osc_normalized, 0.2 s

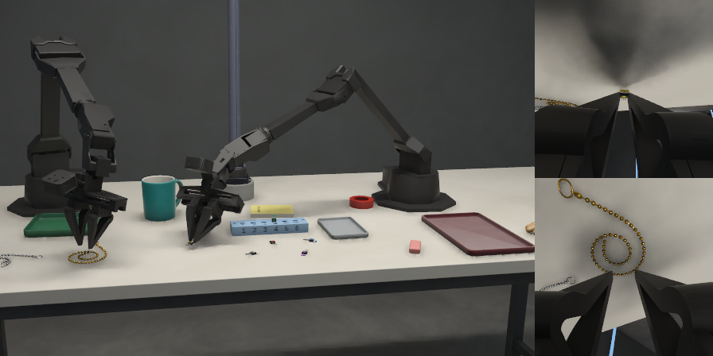R 457 -294 821, 12 -18 -98, 51 86 -9, 25. L 391 -87 806, 63 -37 -68, 51 86 0, 9. Camera 1613 4 1227, -97 5 -24, 5 100 0

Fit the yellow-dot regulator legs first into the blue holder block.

[0.000, 0.000, 0.000, 0.000, 0.000, 0.000, 0.24, 0.001, 0.000, 0.017, -0.005, -0.003, 0.000, 0.88]
